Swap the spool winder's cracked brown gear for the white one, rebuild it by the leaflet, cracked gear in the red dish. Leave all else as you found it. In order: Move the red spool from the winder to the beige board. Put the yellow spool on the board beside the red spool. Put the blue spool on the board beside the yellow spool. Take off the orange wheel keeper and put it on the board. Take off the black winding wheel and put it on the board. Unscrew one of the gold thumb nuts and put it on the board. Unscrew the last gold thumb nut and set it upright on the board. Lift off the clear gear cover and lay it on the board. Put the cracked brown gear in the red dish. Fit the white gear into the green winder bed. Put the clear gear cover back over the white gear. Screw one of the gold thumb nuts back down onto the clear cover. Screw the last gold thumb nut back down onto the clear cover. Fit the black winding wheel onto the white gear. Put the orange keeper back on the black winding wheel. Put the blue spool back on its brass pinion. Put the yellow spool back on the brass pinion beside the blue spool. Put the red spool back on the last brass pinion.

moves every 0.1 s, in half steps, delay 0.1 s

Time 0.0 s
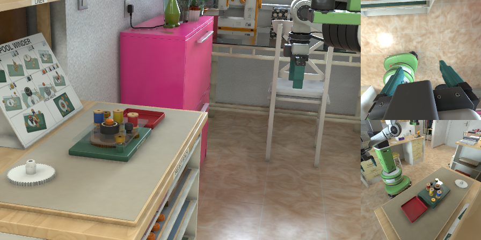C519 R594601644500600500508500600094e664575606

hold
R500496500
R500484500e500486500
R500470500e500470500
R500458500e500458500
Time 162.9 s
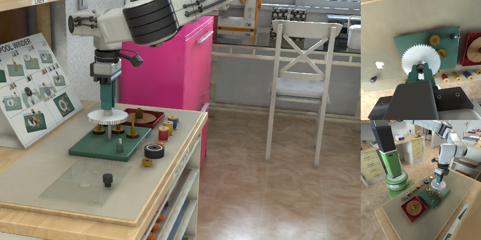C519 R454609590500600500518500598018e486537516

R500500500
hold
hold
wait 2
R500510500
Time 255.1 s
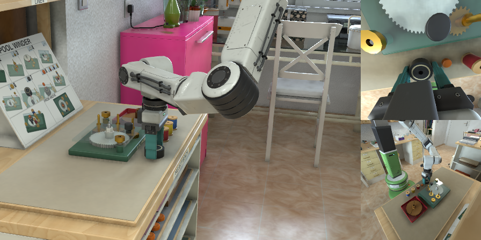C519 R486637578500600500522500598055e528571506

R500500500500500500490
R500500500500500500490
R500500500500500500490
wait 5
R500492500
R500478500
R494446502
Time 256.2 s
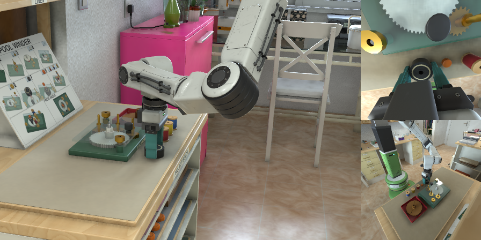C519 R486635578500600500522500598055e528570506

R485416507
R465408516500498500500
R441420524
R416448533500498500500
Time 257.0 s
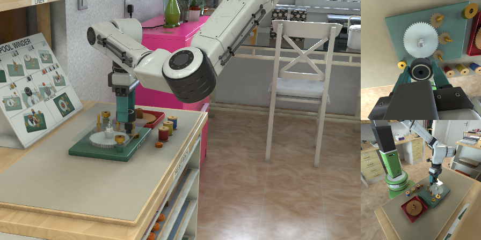C519 R461615588501600500519500598055e502564519

R465508513
R486506504
R494504502
hold
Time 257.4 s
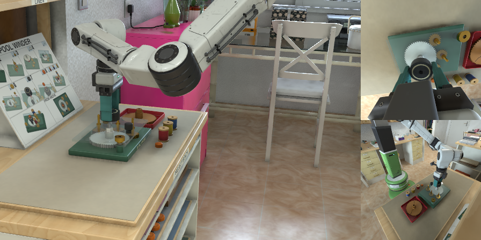C519 R454616591500600500518500598055e499564521

hold
hold
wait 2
R500510500
R500522500
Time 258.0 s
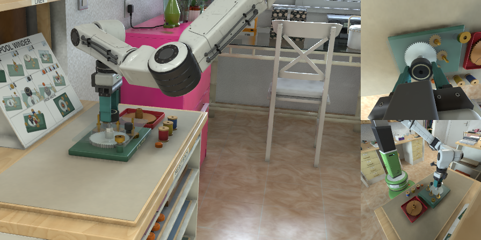C519 R454617591500600500518500598055e499564522

R500526500
R500526500
R500522500
R500514500
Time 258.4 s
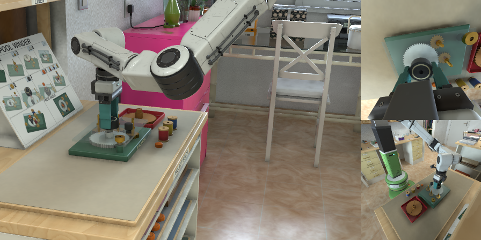C519 R453622591500600500518500598055e501566522

R501510502
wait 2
R498506501
R498504501500498500500
R498502501498486501500
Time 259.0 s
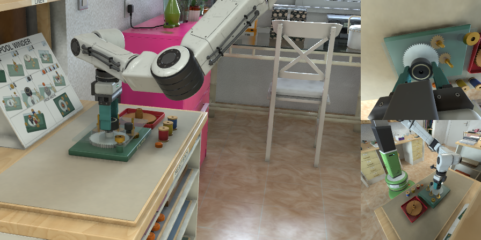C519 R453622591501600500517500598055e500566523

R499502498498478501500
R500502500501496502500
R502502499501518502500
R502502499500530500500
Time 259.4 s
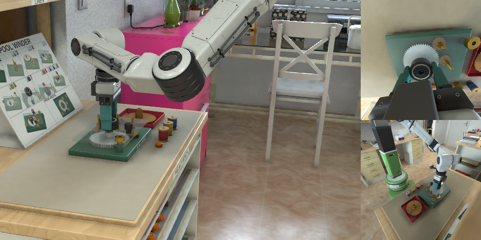C519 R453622591500600500515500599055e501567523

R503502501499528498500
R504502502500506500500e494494499
R504502502500482500500
R501502502500470500500
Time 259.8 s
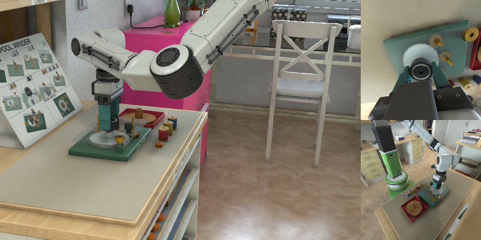C519 R454622591500600500517500599055e500566522

R501502502499472498500
R499502503500494500500
R499500503500520500500
R498498501500532500500
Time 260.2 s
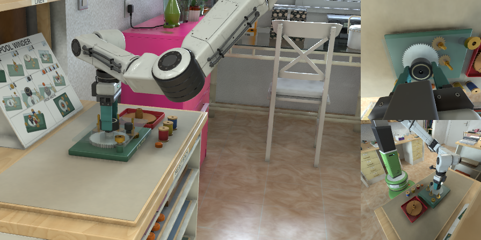C519 R453623591500600500515500599055e501567523

R498498501500528500500
R497498499500504500500
R497500499500484500500
R499502498501484502500
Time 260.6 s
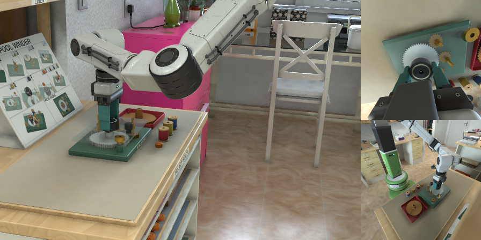C519 R453623591501600500521500598055e500566523

R502504499501492502500
hold
R501502502
hold
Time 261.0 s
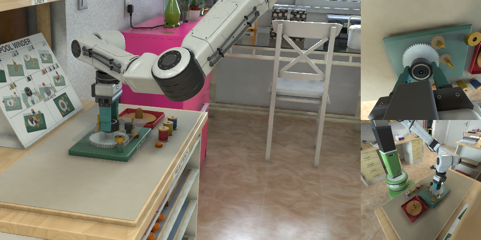C519 R453624591500600500518500598055e501567523

R500500500
hold
R500504500
R500510500
R500510500
R500506500500500500511
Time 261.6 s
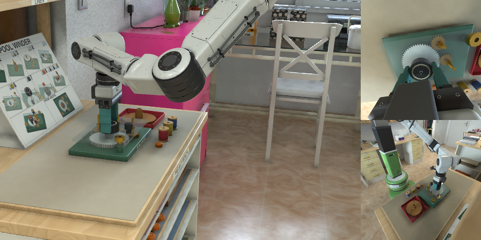C519 R453625591500600500518500598055e501568523

hold
hold
hold
hold
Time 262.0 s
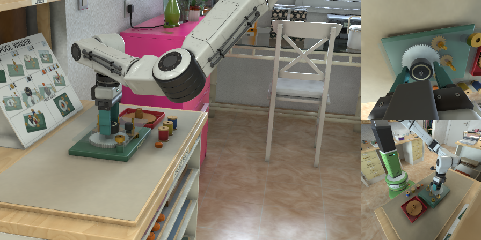C519 R453626591500600500518500598066e502568523

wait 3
R502468499e488484493
R507440500500500500466e485474488
R540442503500502500500
R576460508e519500478
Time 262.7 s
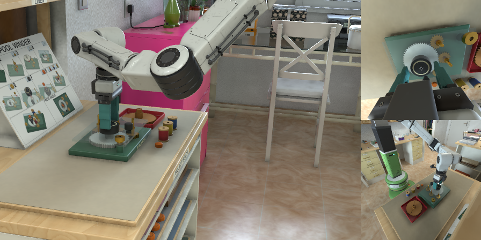C519 R455618591500600500518500598066e501565521

R599480510500502500500e519494471
R608496509499504498500e525496472
R605520508e537514480
R596544509499502498500e545528488
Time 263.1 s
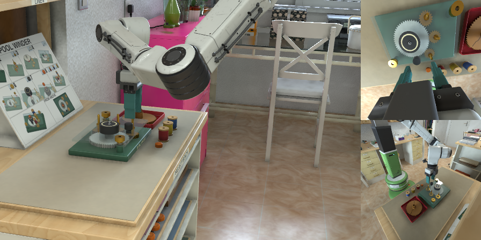C519 R476615593499600500520500598043e507566515

R571570506e543530493
R543580503
R519562500
R506534501502502499500
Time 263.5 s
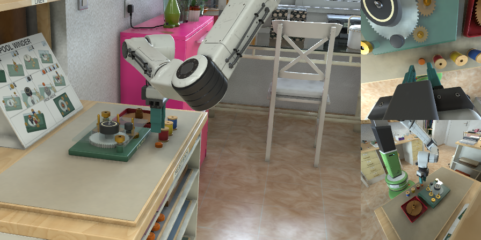C519 R489629594500600500521500598032e514571515

R500516500
hold
hold
R500500500
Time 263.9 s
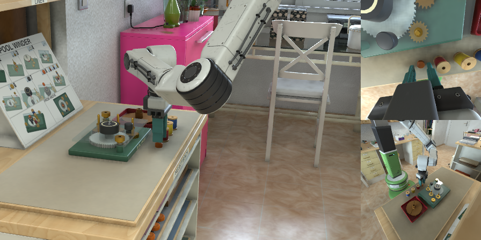C519 R489633594500600500521500598032e515571515

hold
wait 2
R500516500
R500532500
R500528500
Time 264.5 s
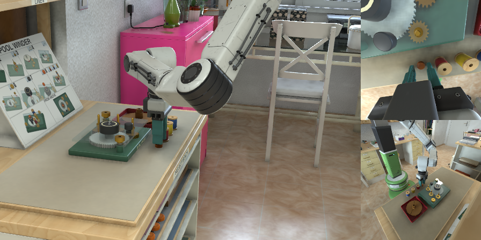C519 R489636594500600500522500598032e516572515

R500514500
hold
hold
R500500500500500500468
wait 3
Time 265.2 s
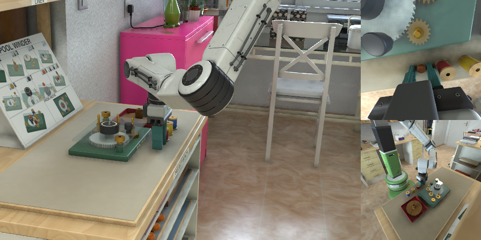C519 R489638594500600500522500598032e516572515

hold
hold
hold
hold
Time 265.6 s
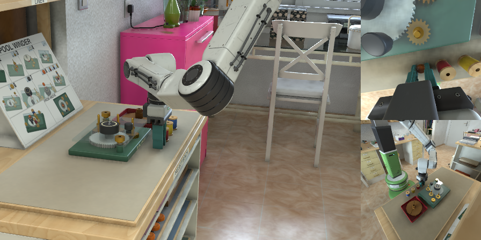C519 R489638594500600500522500598021e516572515

R500490500
R500478500
R496456500
R491434501
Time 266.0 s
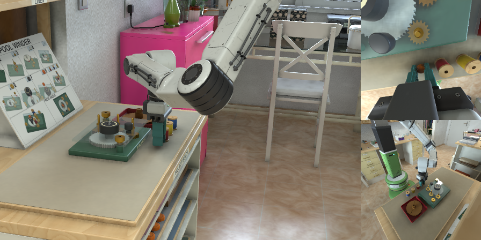C519 R488631594500600500521500598021e515571515

R477422498
R462424496
R442440495
R426458493
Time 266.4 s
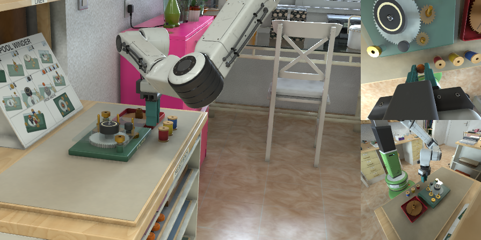C519 R481618593500600500522500598021e508567515

R415478491
R411494491e460476512
R412502493e463476512
R422504493
